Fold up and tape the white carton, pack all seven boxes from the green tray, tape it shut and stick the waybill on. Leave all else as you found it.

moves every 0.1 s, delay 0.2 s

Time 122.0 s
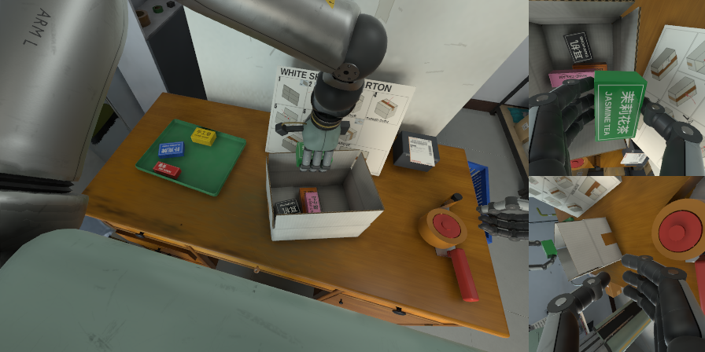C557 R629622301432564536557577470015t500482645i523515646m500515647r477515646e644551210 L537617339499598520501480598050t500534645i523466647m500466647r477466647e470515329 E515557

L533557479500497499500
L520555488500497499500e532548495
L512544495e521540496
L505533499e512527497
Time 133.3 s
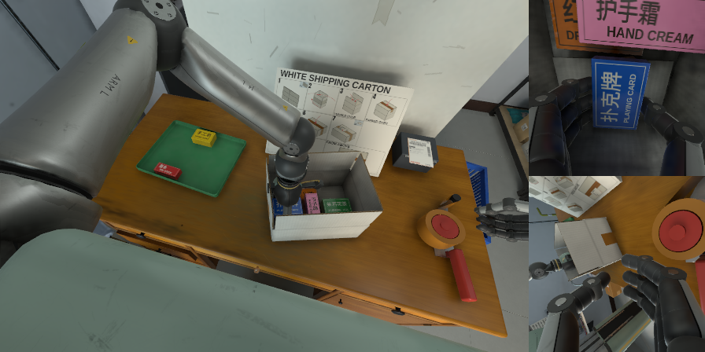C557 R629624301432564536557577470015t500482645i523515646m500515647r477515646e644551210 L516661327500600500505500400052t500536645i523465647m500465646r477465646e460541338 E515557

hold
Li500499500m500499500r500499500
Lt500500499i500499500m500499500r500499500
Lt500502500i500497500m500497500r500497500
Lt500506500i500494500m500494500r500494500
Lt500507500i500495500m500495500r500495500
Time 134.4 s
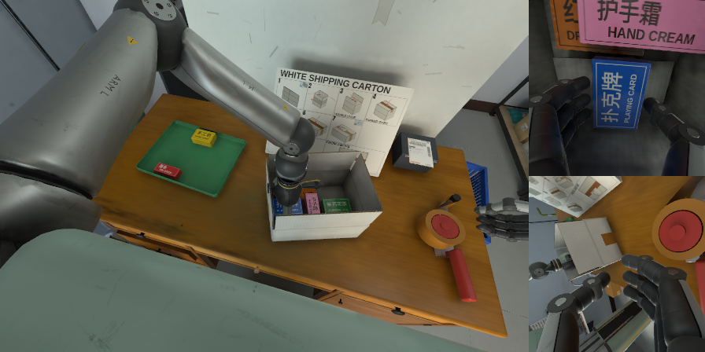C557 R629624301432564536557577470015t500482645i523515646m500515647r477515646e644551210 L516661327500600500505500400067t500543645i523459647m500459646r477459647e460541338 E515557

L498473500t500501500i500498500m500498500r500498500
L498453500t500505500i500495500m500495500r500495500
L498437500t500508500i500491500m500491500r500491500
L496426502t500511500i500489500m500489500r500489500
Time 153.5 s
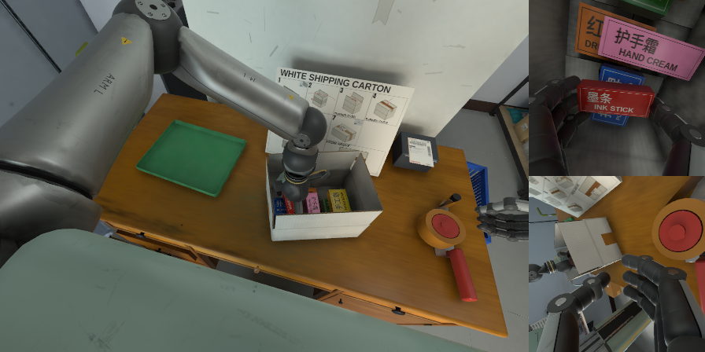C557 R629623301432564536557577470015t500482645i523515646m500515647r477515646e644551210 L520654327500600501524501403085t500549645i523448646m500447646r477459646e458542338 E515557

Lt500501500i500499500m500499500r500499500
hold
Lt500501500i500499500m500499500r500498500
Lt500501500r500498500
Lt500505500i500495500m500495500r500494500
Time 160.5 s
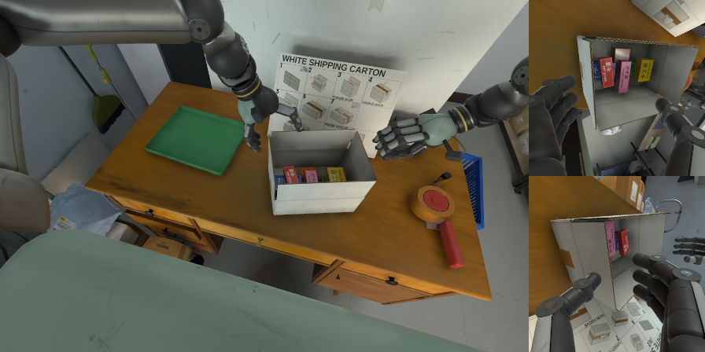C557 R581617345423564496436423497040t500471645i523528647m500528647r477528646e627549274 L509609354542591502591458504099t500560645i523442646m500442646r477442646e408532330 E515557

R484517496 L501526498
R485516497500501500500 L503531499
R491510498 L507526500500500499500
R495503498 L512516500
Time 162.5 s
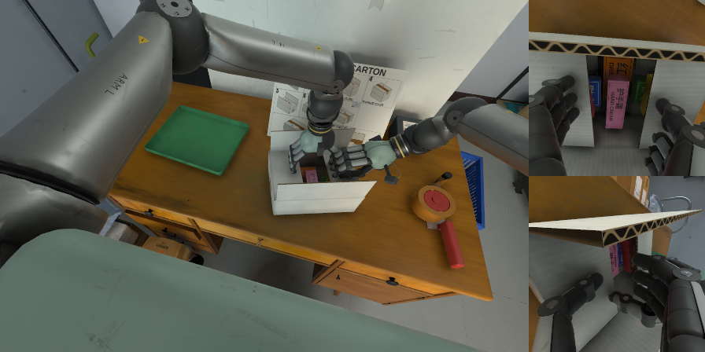C557 R557639343423564497436423498037t500473645i523528647m500528647r477528646e624566274 L537643355503600500600497504099t500560645i523442647m500443647r477443647e469541335 E515557

R519480499483514499500i500495500m500495500 Li500503500
R525476499478519499500i500499500m500499500r500499500 L498502499500500500500m500499500
R528473499475521499500t500508498i500497499m500496499r500497499 Lt500501500i500502500m500497500r500499499
R527473498475520499500t500501500i500500501m500499500r500501500
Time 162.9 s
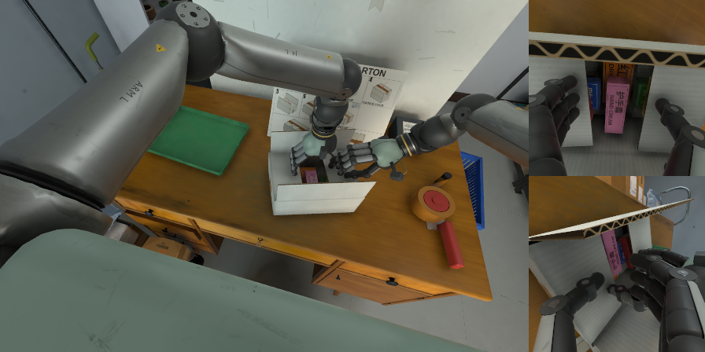C557 R562636343423564497436425517030t500475645i523524646m500524647r477524646e626564273 L538645355500600500600500504096t500559645i523444647m500445647r477443647e473543334 E515557

R524475497475520498500i500499500r500498500e502483500 Li500499500
R519479493475520498500t500497501e505479497 L497502499
R512485488474521499500e507486492 Lm500497499
R504492483475521499500e510495487 Li500498499
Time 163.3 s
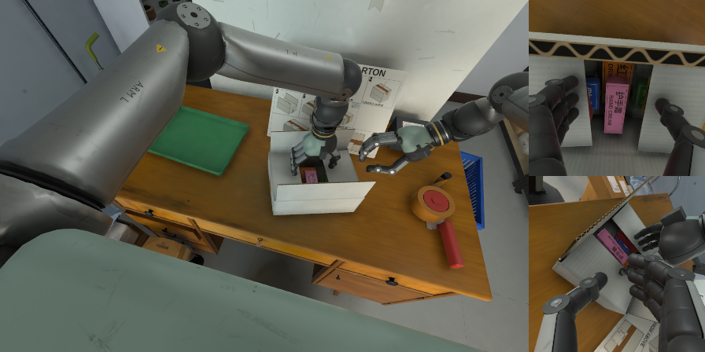C557 R574625342423564497448440561025t500479644i523522647m500522646r477523646e628559271 L538645355500600500600500504097t500559645i523445647m500444647r477442646e473543334 E515557

R499496479474521499500e510501484 Lm500497499
R497497478475521499500 Li500497500m500499500
R496499479475521499500 Li500496500
R494500480476519499500 Lt500502499m500501500
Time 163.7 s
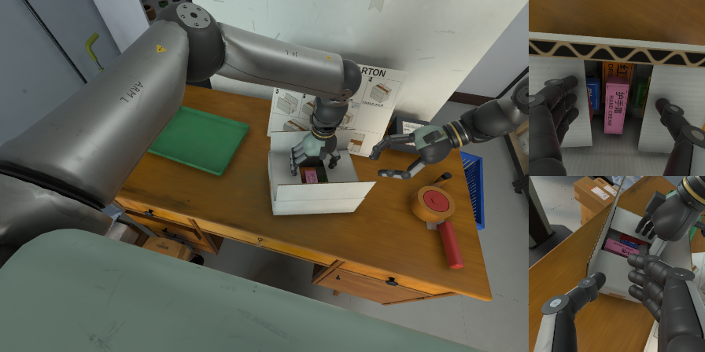C557 R578621336423564497472471591028t500477645i523522646m500522647r477522646e633555264 L538645355500600500600500504100t500559645i523445646m500441646r477442646e473543334 E515557

R486507485483514499500
R479515490490508499500t500502500i500499500m500498500r500499500 Li500496499m500501500
R476517494t500505500i500495500m500495500r500496500 Li500496500
R479515497499501500500m500495500 Lt500501500
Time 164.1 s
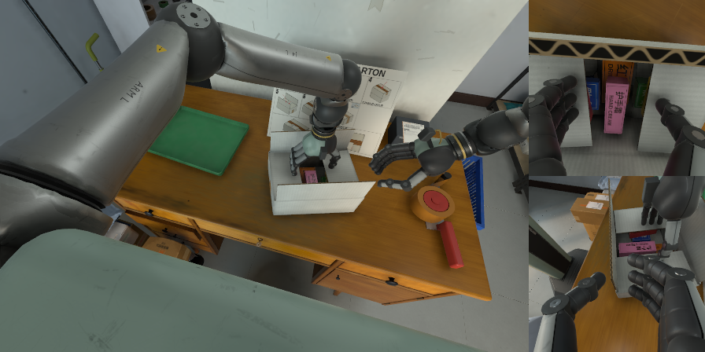C557 R575622328424564497498503600028t500477645i523522646m500522647r477522646e636560257 L538645355500600501600500504100t500560645i523443647m500442646r477442646e473543334 E515557

R487508499t500505500i500495500m500495500r500496500
Rt500505500i500495500m500495500r500496500
Rt500505500i500495500m500495500r500496500 Lt500500501
Rt500505500i500495500m500495500r500496500 Li500499500
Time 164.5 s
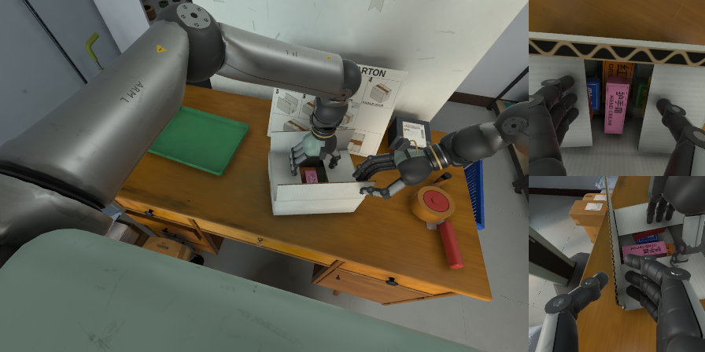C557 R567629327424564497502507600018t500481645i523517646m500517647r477518646e636564257 L538646355500600500600500504100t500560644i523441647m500442646r477442646e473543334 E515557

Rt500505500i500495500m500495500r500496500
Rt500505500i500495500m500495500r500496500
Rt500505500i500495500m500495500r500496500 Li500500499
Rt500505500i500495500m500495500r500496500
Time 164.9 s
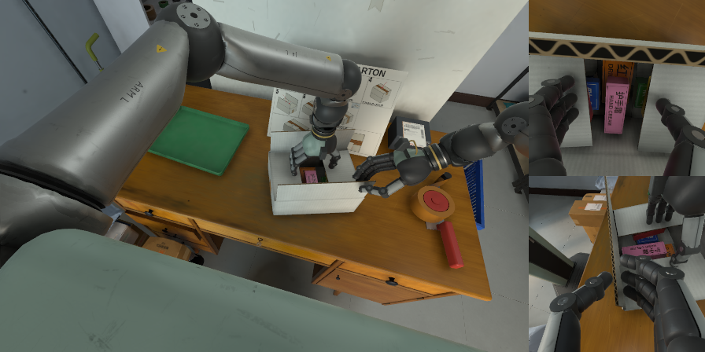C557 R567629327424564497502507600007t500487645i523512647m500511647r477513646e636564257 L538646355500600500600500504100t500560645i523441647m500442646r477442646e473543334 E515557

Rt500501500i500495500m500495500r500496500
Ri500496500m500499499r500496500 Li500501500
Rt500503499i500499500m500498499r500500499 Li500501501
Rt500509496i500498499m500496498r500498499
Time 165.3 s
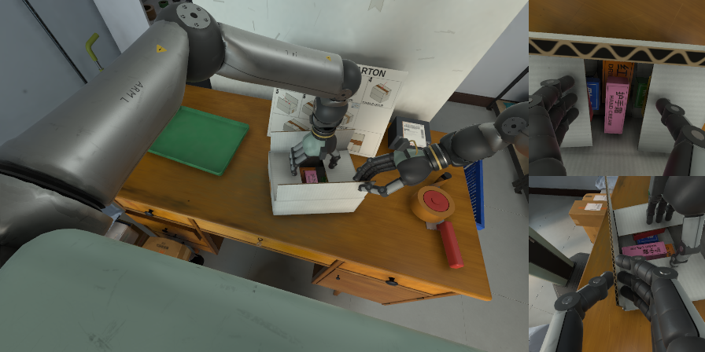C557 R567629327424564497502507600001t500489646i523506647m500507647r477509647e636564257 L538646355500600500600500504100t500560645i523441646m500442646r477442646e473543334 E515557

R498500499t500515493i500495497m500493497r500496498 Lt500499500
Rt500518491i500493496m500491496r500493497
hold
Rt500516492m500491496r500493497 Li500501500
hold
R498500500
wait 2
Li500502500
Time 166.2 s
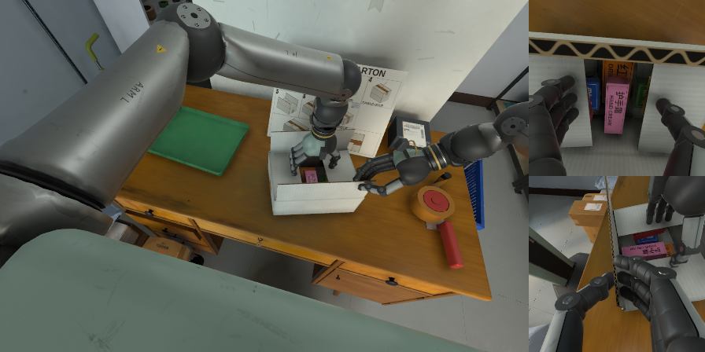C557 R567629327424564497502507600000t500491645i523506646m500507647r477509646e636564257 L538646355500600500600500504100t500560645i523441646m500442646r477442646e473543334 E515557

hold
R499500500499500500500
R499500501 Li500501501
R498501504495502500500 Lt500496500i500504500m500504500r500504500
R498503509490504499500 Lt500493500i500508500m500508500r500508500
R498505514485506499500 Lt500489500i500511500m500511500r500511500
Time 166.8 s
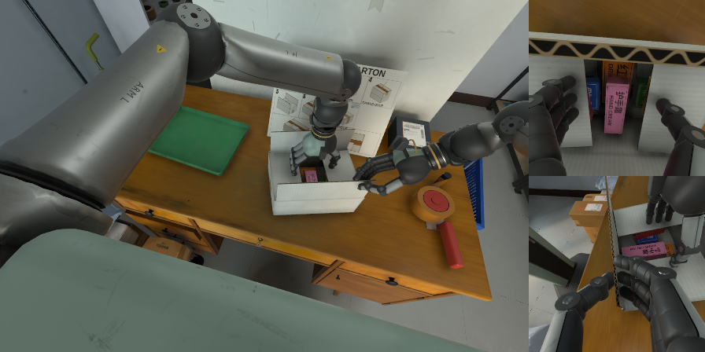C557 R567629328423564496503510599000t500491645i523505646m500507646r477509646e635565259 L538646355500600500600500504100t500560645i523443647m500442646r477442646e473543335 E515557

R498507517481507498500e479492537 Lt500489500i500513500m500512500r500512500
R498509518479508497500e476485541 Lt500490500i500513500m500512500r500512500
R498511519478509496500e471485543 Lt500492500i500513500m500513500r500512500
R499513517477510496500e467487542 L497495500t500493500i500512500m500513500r500512500
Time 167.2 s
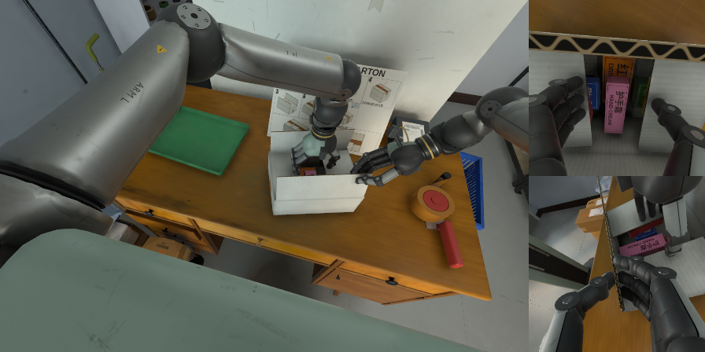C557 R567630334423563486512535593000t500491645i523505646m500507646r477509646e627561272 L538645355500600500600500504080t500552645i523455646m500454646r477455646e473543335 E515557

R499514515478509496500e461490541 L497484500t500492500i500512500m500512500r500512500
R499514512480508496500e460493537 L497467500t500491500i500512500m500512500r500512500
R500514509481508495500e459497532 L497450500500498500500t500490500i500512500m500512500r500511500e495468497
R500511507t500508497i500497499m500495498r500497499 L494446502499491498500t500490500i500510500m500510500r500509500e489465498
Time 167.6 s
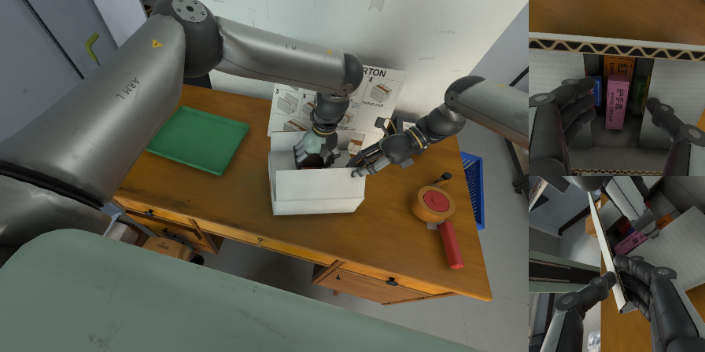C557 R566635340424560477524559577000t500491644i523505646m500507647r477509646e617557284 L538641355500600500600500504061t500546645i523467646m500467646r477467646e473541334 E515557

R500508505502500499500t500499500i500501500m500499500r500499500 L489454506498481496500t500489500i500504500m500504500r500504500e478474501
R500506504514495502500m500500499r500501500 L484471508496473494500t500488500i500503500m500503500r500503500
R500504504521491504500m500501500 L482486510496469493500t500488500
R498503504526487505500m500500499 L481495511496467493500t500498500i500502500
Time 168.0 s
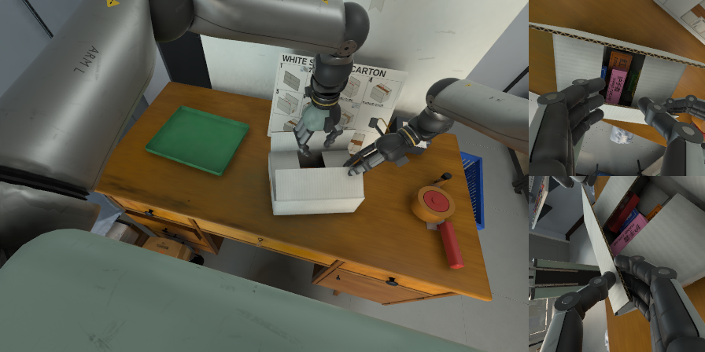C557 R567638343424560475527565571001t500489645i523506646m500508647r477508646e606556293 L535621357505600499597495524041t500535645i523477646m500476646r477476646e466528334 E515557

R497503505530483505500t500503499m500501500 L482498510496468493500t500493498i500505499m500506499r500506499
R496502506536480506500t500500499i500504500m500504500r500504500 L482497510497468492500t500498500i500500501m500501500r500501500
R494502505541477506500t500497498i500509500m500508499r500508500 L481497510497468492500t500499500i500499500m500499500r500499500
R493503503544474506500t500501498i500506500m500503499r500504500 L481497510496467493500t500494499i500502500m500501500r500501500
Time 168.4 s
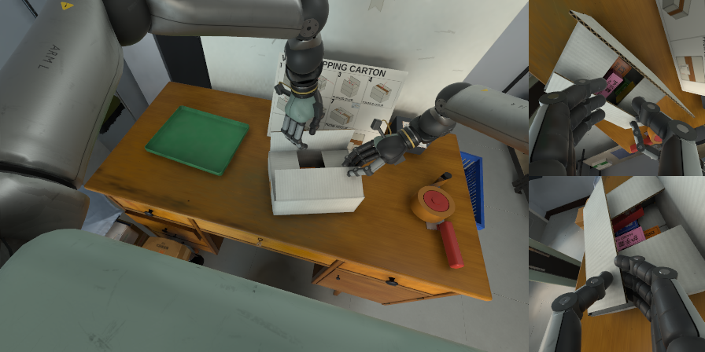C557 R566640346424563483505532595007t500486646i523506646m500510647r477510646e613556288 L528618361517599498574488567030t500527644i523480646m500479646r477479646e450531337 E515557

R493503500545472505500t500499498i500507501m500503498r500506501e514494487 L482497509496468493500t500500501i500499500m500499501r500499501
R494503498542473504500t500496499i500508501m500506500r500508501 L483497510497468492500t500500501
R495503496535476503500t500493499i500509501m500507500r500509501 L483497510497468492500t500495499i500502500m500502500r500502500
R496504494531478502500t500492499i500507500r500506500 L487504508497473494500t500499500i500499500m500499500r500499500
